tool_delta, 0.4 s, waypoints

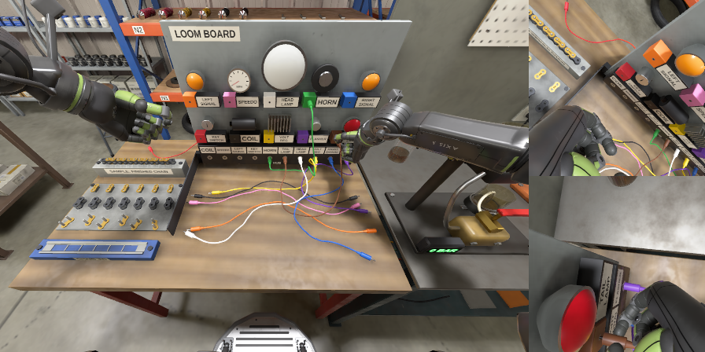R 240 400 517, -58 49 65, 65 76 1, 0, tips 17 35 106, 18 57 109, 6 45 63, -10 43 55, -22 42 50. L -185 215 352, 89 42 19, 45 -71 -54, 10, tips 18 -29 106, 17 -65 108, 7 -44 74, -10 -40 66, -22 -39 59. Base. Head 0 47. Camera 532, 0 73 68, 100 0 0

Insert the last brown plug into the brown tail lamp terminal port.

R511499507500500500501t503519489i504482487m500501500r500499500l500500500 L500500500500500500501t500500500i500500500m500500500r500500500l500500500 B500500500 E501500
